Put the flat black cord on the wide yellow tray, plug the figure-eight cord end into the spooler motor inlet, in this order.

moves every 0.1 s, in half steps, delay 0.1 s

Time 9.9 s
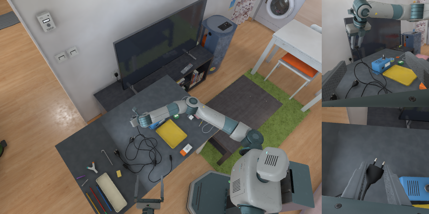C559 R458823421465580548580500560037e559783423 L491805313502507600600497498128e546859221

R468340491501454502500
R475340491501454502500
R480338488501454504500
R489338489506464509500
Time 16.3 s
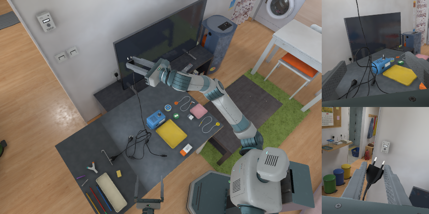C559 R466670412416513552553500585037e577718408 L491805313502507600600497498128e546859221

R496440495506500510500
R496440495506500510500
R494440496506500510500
R494440496506500510500
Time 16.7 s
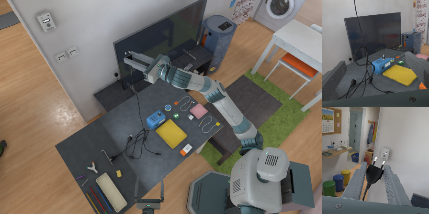C559 R465662411415509552553500585037e577715403 L491805313502507600600497498128e546859221

R496442495506500509500
R496446495506500509500
R499462498
R502476499
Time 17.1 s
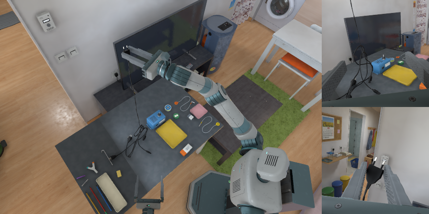C559 R463654411415504552552500585037e577712396 L491805313502507600600497498128e546859221

hold
hold
hold
hold
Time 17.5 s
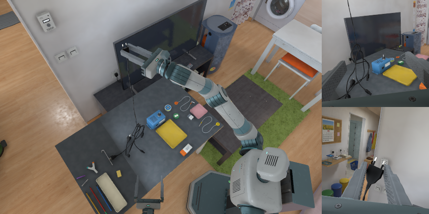C559 R463651411415502553553500585037e576711394 L491805313502507600600497498128e546859221

hold
hold
hold
hold
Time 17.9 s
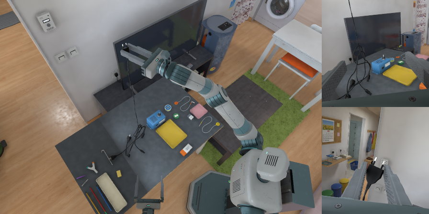C559 R463651410415502553553500585037e577711394 L491805313502507600600497498128e546859221

hold
hold
hold
hold
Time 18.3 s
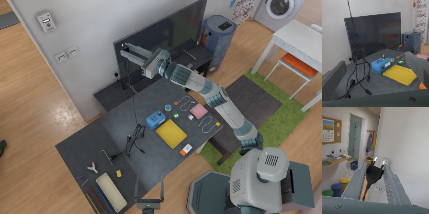C559 R463651411415502553553500585037e576711393 L491805313502507600600497498128e546859221

hold
hold
hold
hold
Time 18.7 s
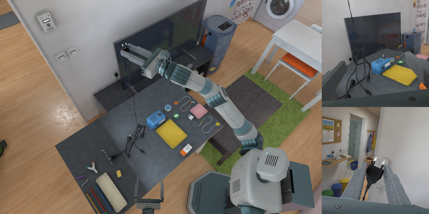C559 R463651411415502553553500585037e576711393 L491805313502507600600497498128e546859221

hold
hold
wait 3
R511492485501500502500
R518484469
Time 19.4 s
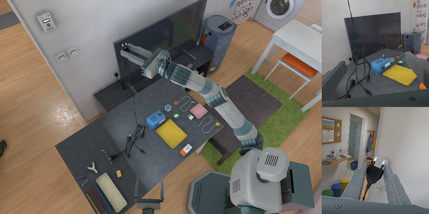C559 R463651411415502553553500585037e577711394 L491805313502507600600497498128e546859221

R526476451501500504500
R530470441
R533468437501500504500
R533468437
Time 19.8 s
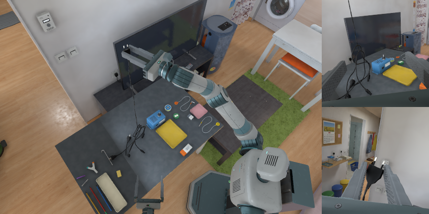C559 R466648403415500553553500585037e578709390 L491805313502507600600497498128e546859221

R533470437501500504500
R532470435
R533470437501500504500
R532468435
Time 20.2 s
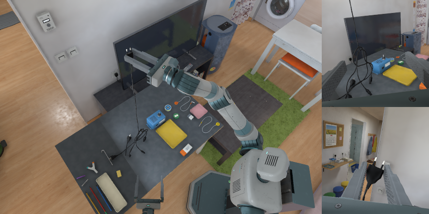C559 R469644395415499553553500585037e579707387 L491805313502507600600497498128e546859221

R532470440501500504500
R529474448
R521482466
R514488481
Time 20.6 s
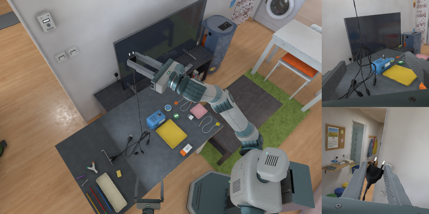C559 R473640385415497553553500585037e580704380 L491805313502507600600497498128e546859221

hold
hold
R505498502
hold
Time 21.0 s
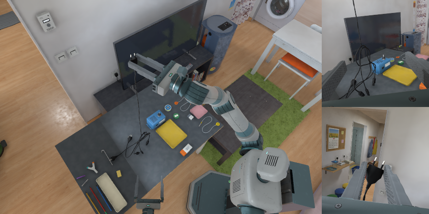C559 R474639383415497553553500585037e581703378 L491805313502507600600497498128e546859221

hold
hold
R506498504
hold
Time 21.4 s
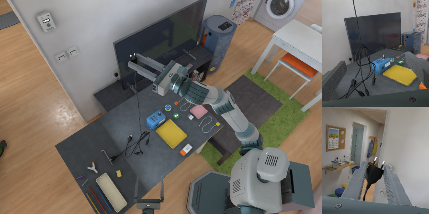C559 R474639383415497553553500585037e581703378 L491805313502507600600497498128e546859221

hold
hold
hold
hold
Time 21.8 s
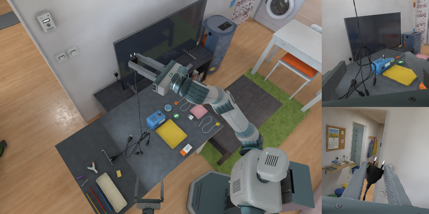C559 R475639383415497553553500585037e581703379 L491805313502507600600497498128e546859221

hold
hold
hold
hold
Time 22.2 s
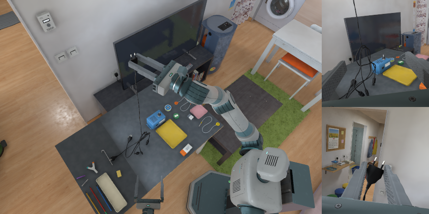C559 R475639383415497553553500585037e581703379 L491805313502507600600497498128e546859221

hold
hold
hold
hold
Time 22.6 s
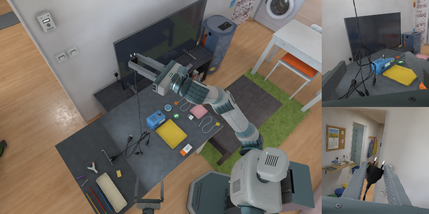C559 R475639383415497553553500585037e581703379 L491805313502507600600497498128e546859221

hold
hold
hold
hold
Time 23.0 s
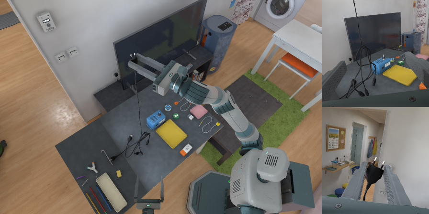C559 R475639383415497553553500585037e581703379 L491805313502507600600497498128e546859221

hold
hold
hold
hold
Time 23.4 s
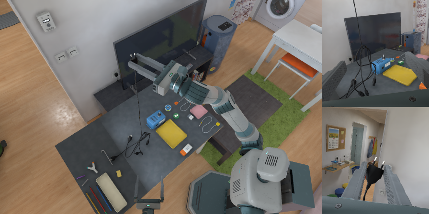C559 R475639383415497553553500585037e581703379 L491805313502507600600497498128e546859221

hold
hold
hold
hold
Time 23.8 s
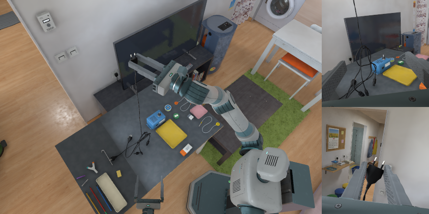C559 R475639383415497553553500585037e581703379 L491805313502507600600497498128e546859221

hold
hold
hold
hold
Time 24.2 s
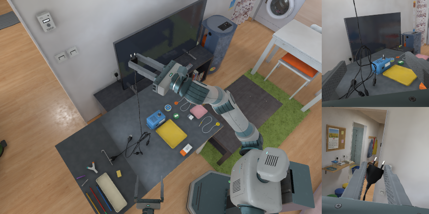C559 R475639383415497553553500585037e581703379 L491805313502507600600497498128e546859221

hold
hold
hold
hold
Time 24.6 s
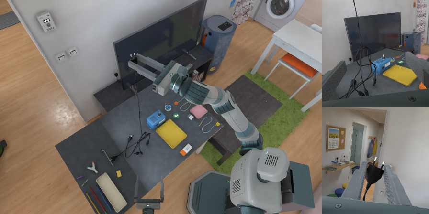C559 R475639383415497553553500585037e581703379 L491805313502507600600497498128e546859221

hold
hold
hold
hold
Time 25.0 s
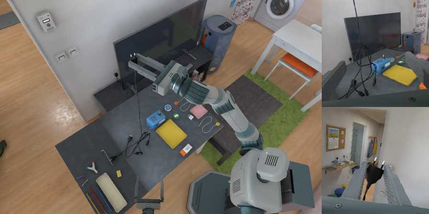C559 R475639383415497553553500585037e581703379 L491805313502507600600497498128e546859221

hold
hold
hold
hold
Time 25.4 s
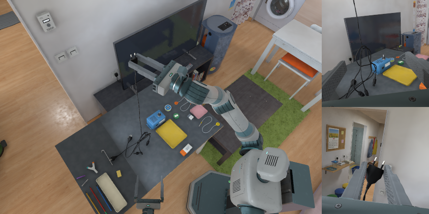C559 R475639383415497553553500585037e581703379 L491805313502507600600497498128e546859221

hold
hold
hold
hold
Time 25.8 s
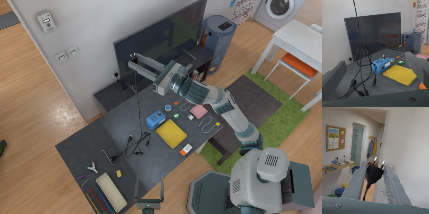C559 R475639383415497553553500585037e581703379 L491805313502507600600497498128e546859221

hold
hold
hold
hold
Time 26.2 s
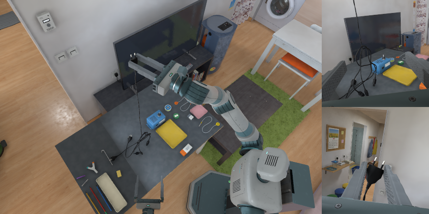C559 R475639383415497553553500585037e581703379 L491805313502507600600497498128e546859221

hold
hold
hold
hold
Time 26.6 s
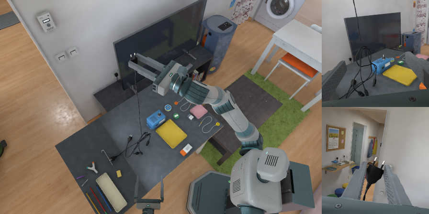C559 R475639383415497553553500585037e581703379 L491805313502507600600497498128e546859221

hold
hold
hold
hold
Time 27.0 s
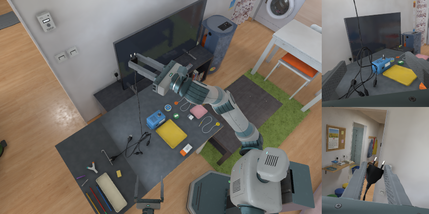C559 R475639383415497553553500585037e581703379 L491805313502507600600497498128e546859221

hold
hold
hold
hold
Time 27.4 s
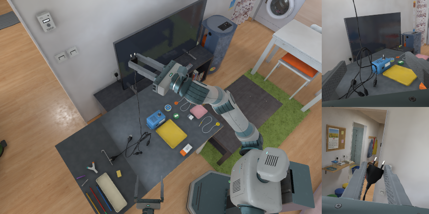C559 R475639383415497553553500585037e581703379 L491805313502507600600497498128e546859221

hold
hold
hold
hold
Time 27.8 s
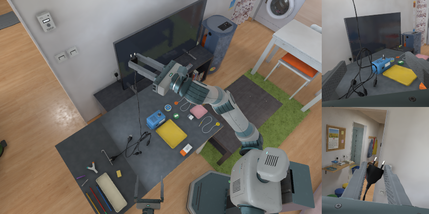C559 R475639383415497553553500585037e581703379 L491805313502507600600497498128e546859221

hold
hold
hold
hold
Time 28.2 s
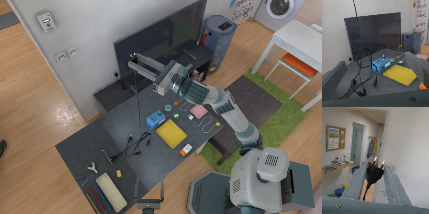C559 R475639383415497553553500585037e581703379 L491805313502507600600497498128e546859221

hold
hold
hold
hold
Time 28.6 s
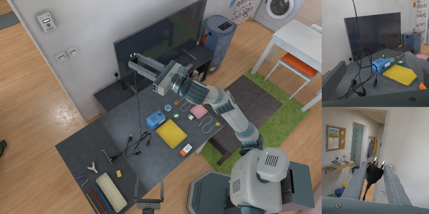C559 R475639383415497553553500585037e581703379 L491805313502507600600497498128e546859221

hold
hold
hold
hold
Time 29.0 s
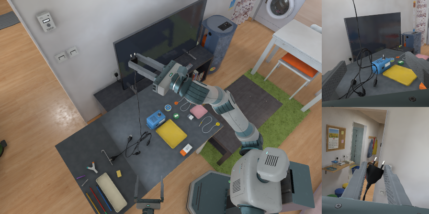C559 R475639383415497553553500585037e581703379 L491805313502507600600497498128e546859221

hold
hold
hold
hold
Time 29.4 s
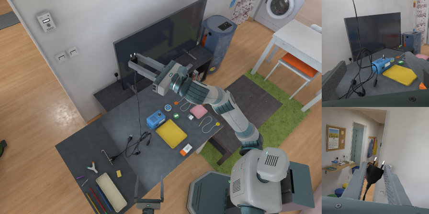C559 R475639383415497553553500585037e581703379 L491805313502507600600497498128e546859221

hold
hold
L494514517493492498460
L485530532488484496460
L474550553478474494460
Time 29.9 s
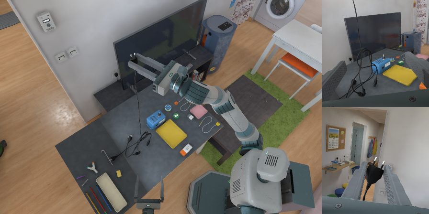C559 R475639383415497553553500585037e581703379 L490806314501508600600497500111e546859221

L466562565474468493460
L460572574471464492465
L459574575469462493500e489502539
L459576575468462491500
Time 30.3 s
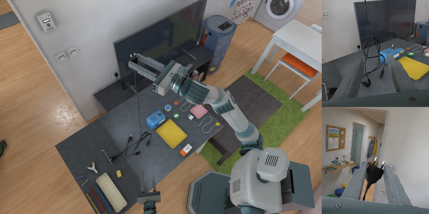C559 R475639383415497553553500585037e581703379 L486814322488520597599494513052e545859222

L459574575468462491500
L458576573468460491500
L460576572468460491500
L459576570467460492500
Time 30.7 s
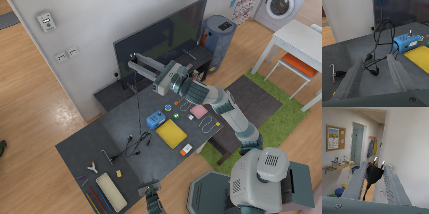C559 R475639383415497553553500585037e581703379 L480826334471536589594493533052e543859230

R505498502 L461574569467460492500
L461574569468462491500
L460574567471466492500
L457574564479474495500e498498587
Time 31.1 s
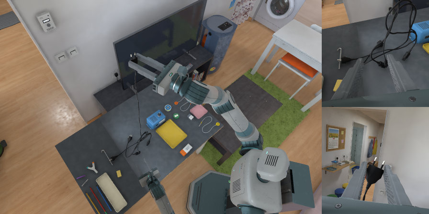C559 R475639383415497553553500585037e581703379 L473838344457552574585497552052e541858243

L458572562
L461564554
L470554544
L481536527
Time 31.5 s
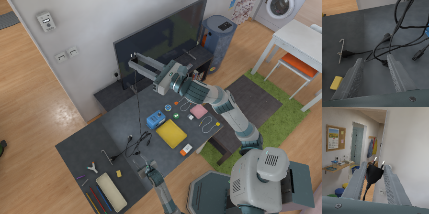C559 R475639383415497553553500585037e581703379 L467849354450559564579500562052e541858255

hold
L498506505
hold
hold
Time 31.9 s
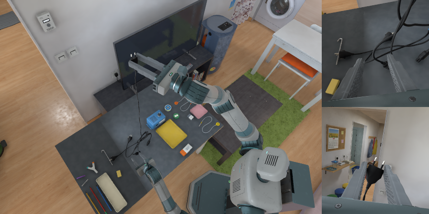C559 R475639383415497553553500585037e581703379 L464854358450559563579500562052e541858257

hold
hold
hold
L502494499
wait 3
